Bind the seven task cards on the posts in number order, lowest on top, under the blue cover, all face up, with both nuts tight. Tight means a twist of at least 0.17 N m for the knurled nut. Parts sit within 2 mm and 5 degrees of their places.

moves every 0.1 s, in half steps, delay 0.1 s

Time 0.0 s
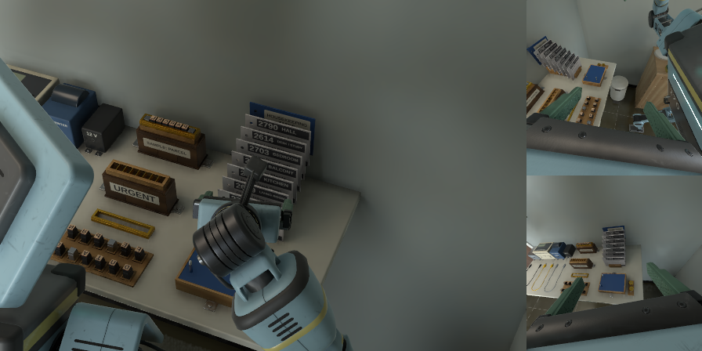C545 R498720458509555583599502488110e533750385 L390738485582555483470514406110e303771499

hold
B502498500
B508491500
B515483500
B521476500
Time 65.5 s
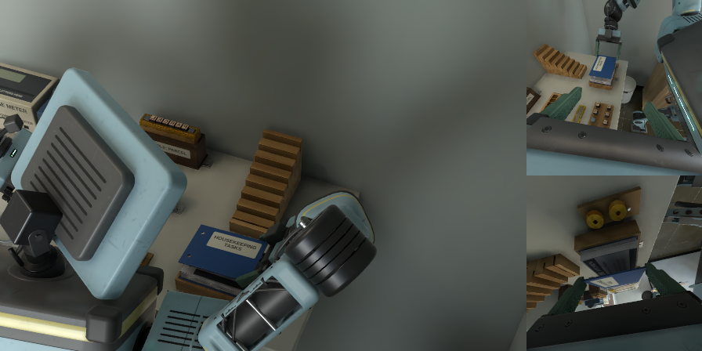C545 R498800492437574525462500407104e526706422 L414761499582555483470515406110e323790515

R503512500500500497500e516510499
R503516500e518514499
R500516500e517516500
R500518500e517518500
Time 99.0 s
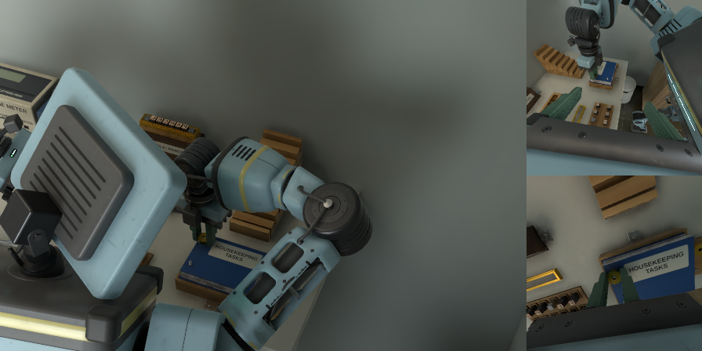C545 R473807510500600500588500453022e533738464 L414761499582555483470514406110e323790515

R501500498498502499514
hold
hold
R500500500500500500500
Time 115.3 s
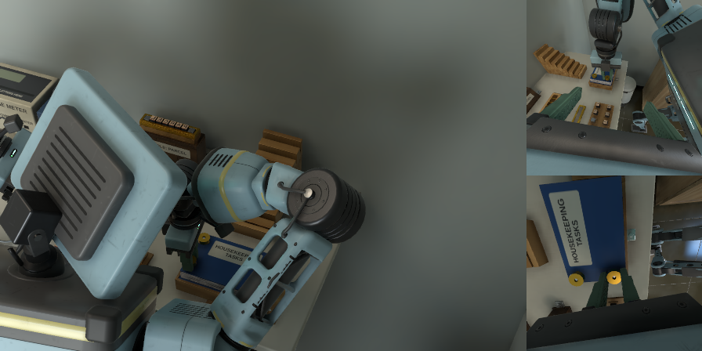C545 R467806495500600500491500400026e528723457 L414761499582555483470515406110e323790515

R500500500497388500500e528552519
R499500502497388500500
R500502503499388502500e519538512
R500500500499388502500
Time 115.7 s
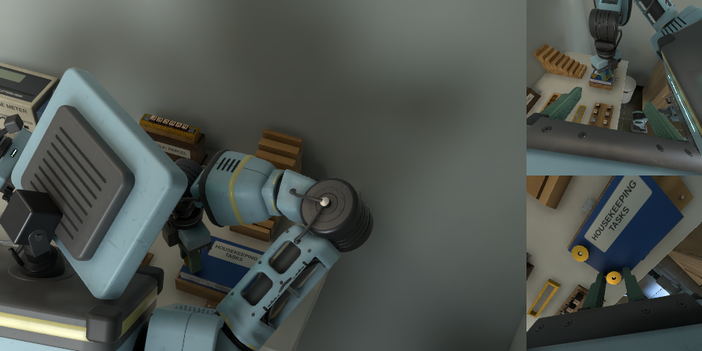C545 R467806496500600500569500427031e533733460 L414761499582555483470514406110e323790515

R500500500499388502500e511526508
R500500500499388502500
R500500500499388502500e511524506
R500500500499388502500
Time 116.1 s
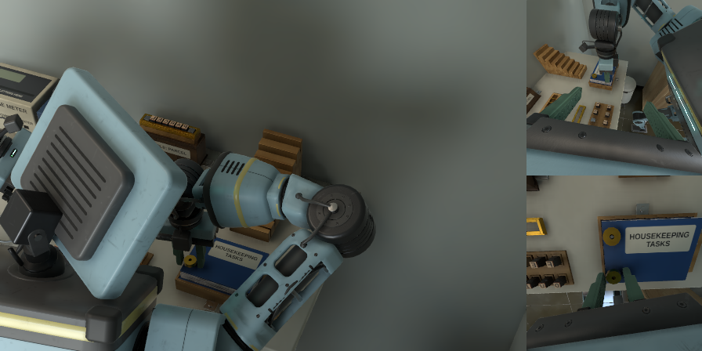C545 R467806495500600500600500503031e535738462 L414761499582555483470515406110e323790515

R500500500499388502500e505520506
R500500500500388503500
R500500500499388502500e508524506
R500500500500388500500
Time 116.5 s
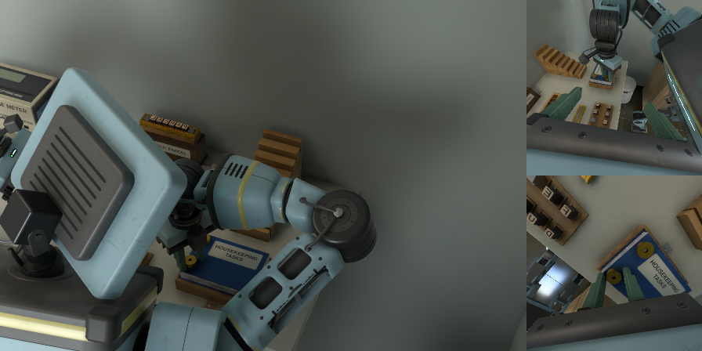C545 R467806495500600500572500570031e536741462 L414761499582555483470515406110e323790515

R500502500499390502500
R500500500499388502500e504518505
R500500500499388502500
R500500500499388502500e504520505
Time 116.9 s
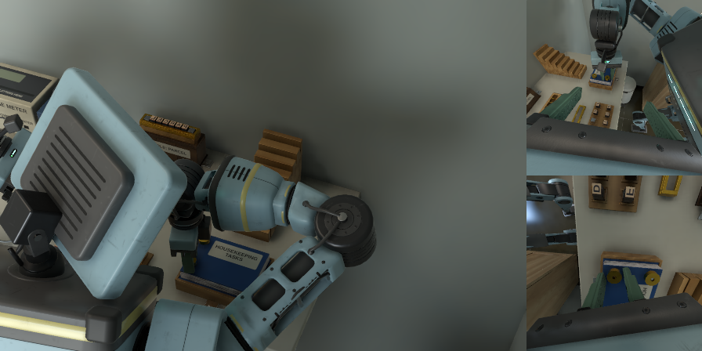C545 R467806495500600500495500600031e537745463 L414761499582555483470515406110e323790515

R500500500499390502500
R500500500500392500500
R500500500500392500500
R500500500497390500500
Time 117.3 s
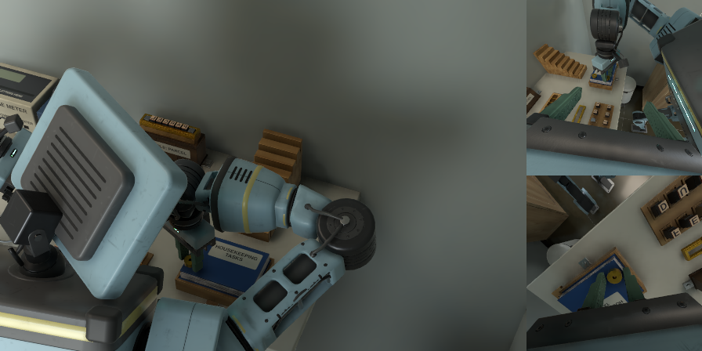C545 R467806495500600501423500564031e538748464 L414761499582555483470515406110e323790515

R499500502497388500500e502518507
R499500502499388502500
R500500500499388502500
R501500498500394500500e503514502
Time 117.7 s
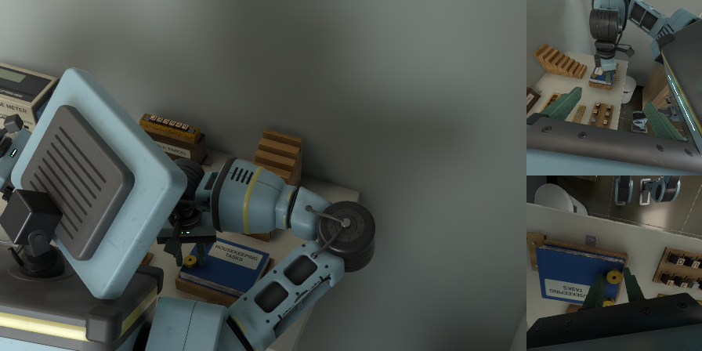C545 R467806496500600500403500475031e538751465 L414761499582555483470515406110e323790515

R500500500500432500500
R500500500500480500482
R500500500500538500500
R500500500500584500500e500492497
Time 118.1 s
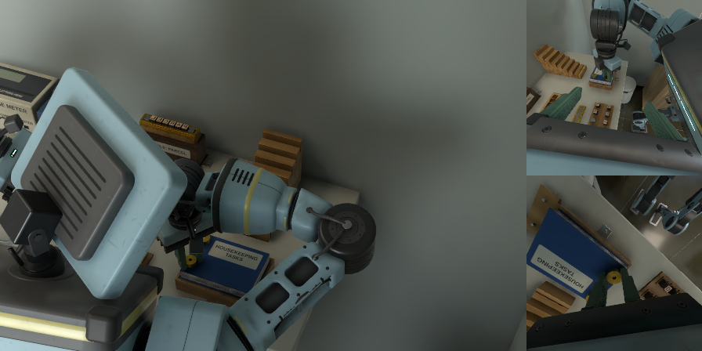C545 R467806496500600500413500452023e538753466 L414761499582555483470515406110e323790515

R500500500501606498500
R500500500501612498500e497486498
R500500500501612498500
R500500500501610498500e497486498
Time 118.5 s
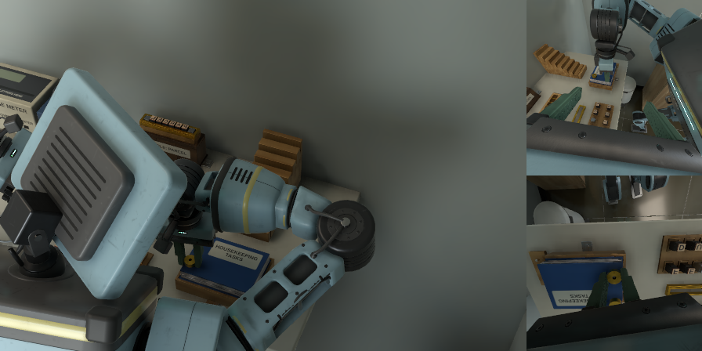C545 R467806496500600500408500538023e538749465 L414761499582555483470514406110e323790515

R500500500501610498500
R501502498501612498500e498486496
R501502498501612498500
R501500498500610500500
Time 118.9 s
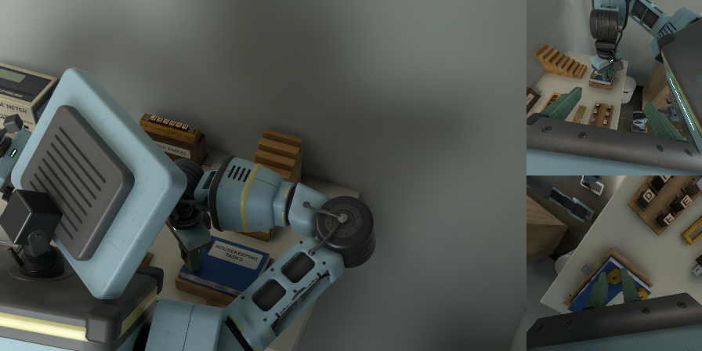C545 R467806496500600500457500590023e537746464 L414761499582555483470515406110e323790515

R500500500500610500500e496484495
R500502500501612498500
R500502500501612498500e495484496
R500502500501610498500
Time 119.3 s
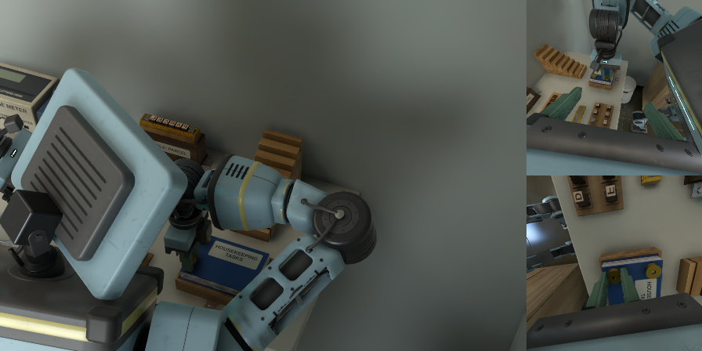C545 R467806496500600500538500592022e536742463 L414761499582555483470515406110e323791515

R500502500501610498500e494480495
R500500500502612497500
R500500500502612497500e492482497
R500500500500610497500
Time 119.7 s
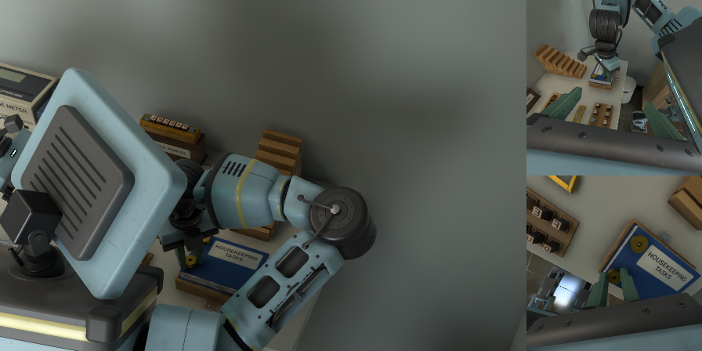C545 R467806495500600500594500533022e535738461 L414761499582555483470515406110e323790515

R500502500500610497500
R500502500501612498500e489476494
R503502500501612498500
R503500500500610497500e489478494
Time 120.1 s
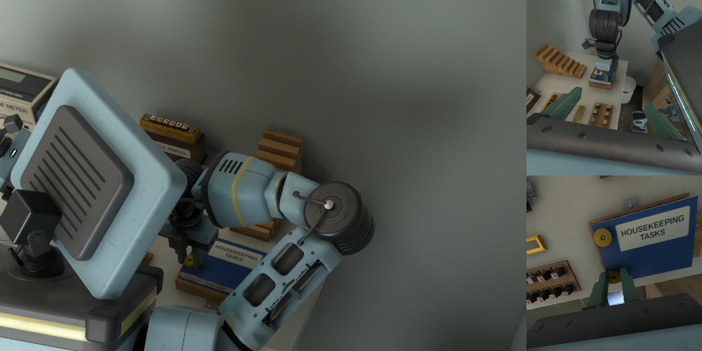C545 R467806496499600500588501452022e533733460 L414761499582555483470515406110e323790515

R503502500500610497500
R503502500500612497500e485474494
R503502500500612497500
R503502500500606497500e482474494
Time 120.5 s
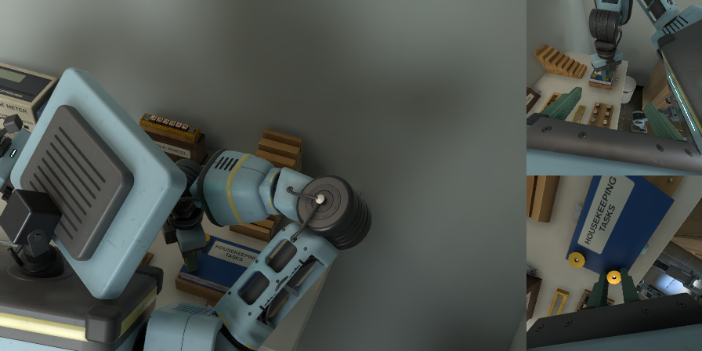C545 R467806496499600500523500403022e531728458 L414761499582555483470515406110e323790515

R503502500500570497500
R503502500500526497500
hold
hold
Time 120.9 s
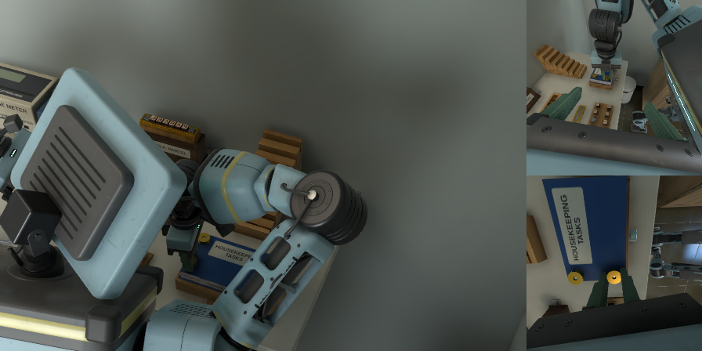C545 R467806496499600500482500402022e529724457 L414761499582555483470515406110e323790515

R503500500500452500510
R501500498500404500509e516528509
R501500498500388500500
R500502500498388499500
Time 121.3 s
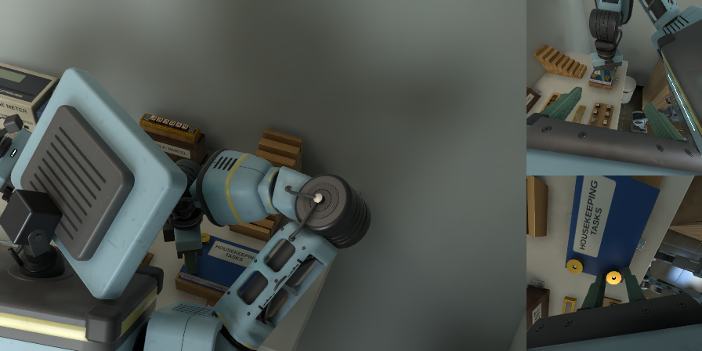C545 R467806495500600500527500404032e530727458 L414761499582555483470515406110e323790515

R499500502500388500500e512528511
R500500500499388502500
R502500501499388502500
R500500500499388502500e510526507
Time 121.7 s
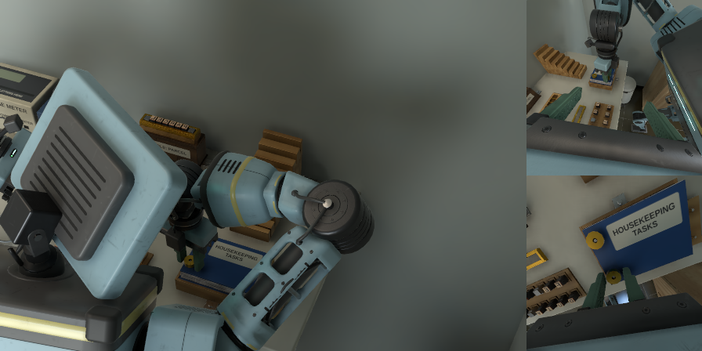C545 R467806495500600500590500456031e533732460 L414761499582555483470515406110e323790515

R500500500499388502500
R500500500499388502500e510526507
R500500500500388500500
R500500500499388502500
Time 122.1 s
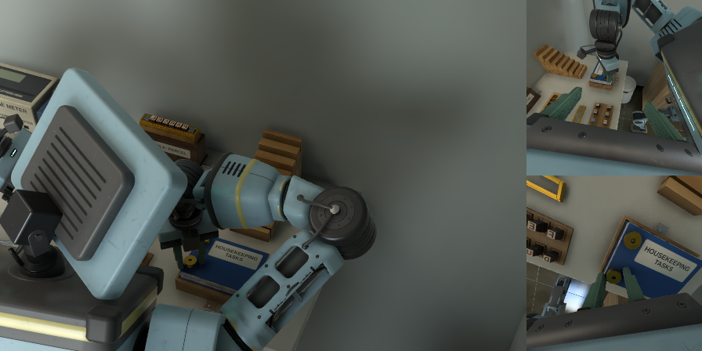C545 R467806495500600500588500548031e535739462 L414761499582555483470515406110e323790515

R500500500499388502500e508524506
R500500500499388502500
R500502500499388502500
R499500502499388502500e501520508
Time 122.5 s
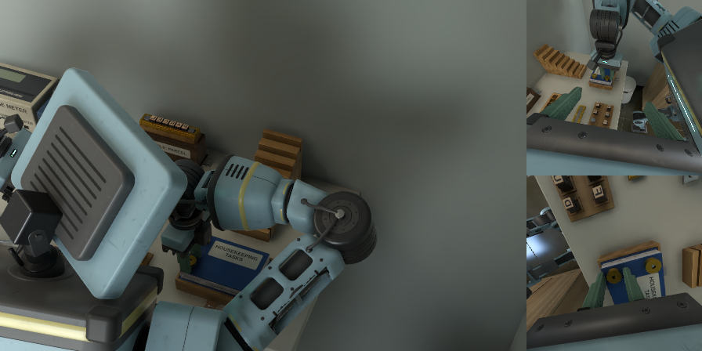C545 R467806495500600500532500595031e536742462 L414761499582555483470515406110e323790515

R500500500500388500500
R500500500500390500500e506520505
R500500500499388502500
R500500500497388500500e502520507
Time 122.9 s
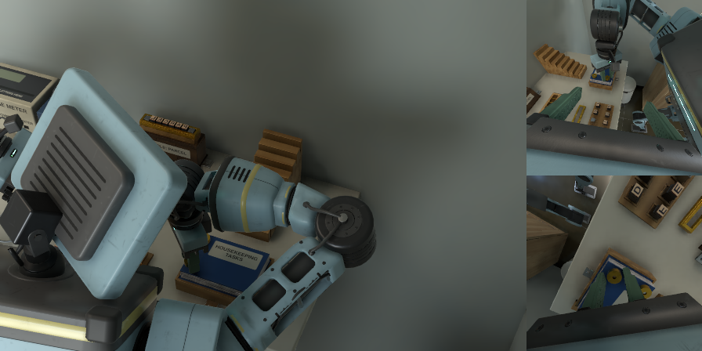C545 R467806495500600500451500587031e537746464 L414761499582555483470515406110e323790515

R500500500497388500500
R500500500499388502500
R500500500499388502500e502514504
R500500500500388500500
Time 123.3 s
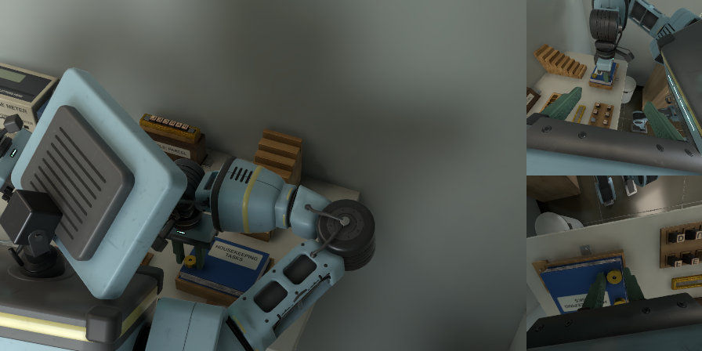C545 R467806495500600500402500521031e538749465 L414761499582555483470515406110e323790515

R500502500500388500500e500520507
R500500500499396502500
R500500500499436502500
R500500500500486500482
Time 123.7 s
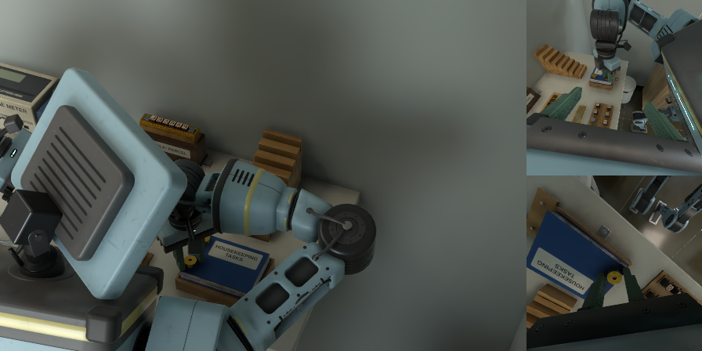C545 R467806496500600500416500446031e538753466 L414761499582555483470515406110e323791515

R500500500501544498500e497494500
R500500500501588498500
R500500500500608500500e497488498
R500500500501612498500
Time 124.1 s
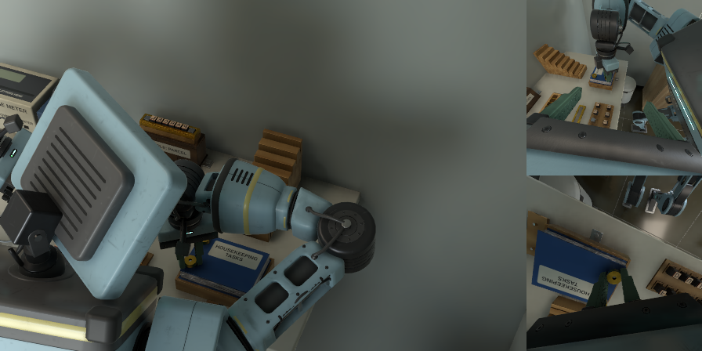C545 R467806495500600500401500484023e538752465 L414761499582555483470515406110e323791515

R500500500501612498500e497486498
R500500500501612498500
R500500500501612498500e497486498
R501500498501612498500
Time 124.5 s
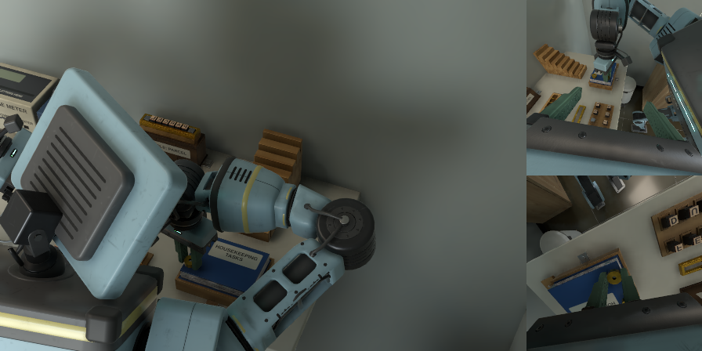C545 R467806496500600500430500571023e537748464 L414761499582555483470515406110e323790515

R501500498501612498500e495484496
R502500501501612498500
R502500501501612498500e498486496
R501500498501612498500
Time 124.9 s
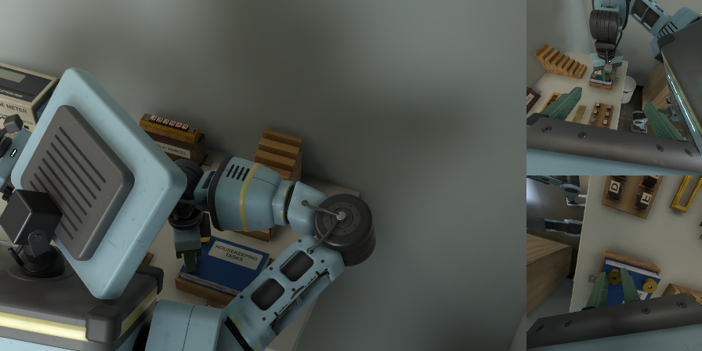C545 R467806496500600500496500600023e537745464 L414761499582555483470515406110e323791515

R501500498501610498500
R501500498501612498500e495480494
R501500498501612498500
R500500500501612498500e492482497
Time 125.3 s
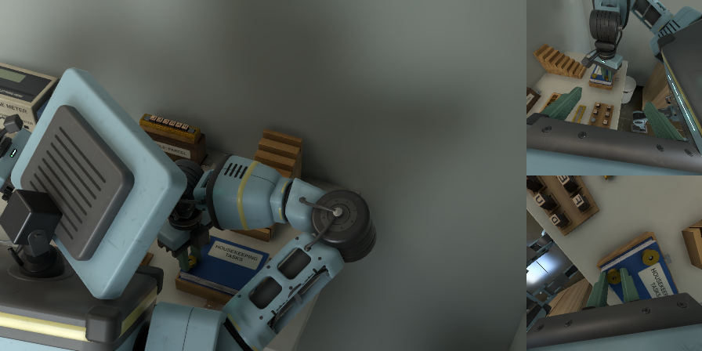C545 R467806495500600500572500569022e536741462 L414761499582555483470515406110e323791515

R500500500501612498500
R500500500501612498500e492478494
R501500498500612497500
R501500498500612497500e488478496
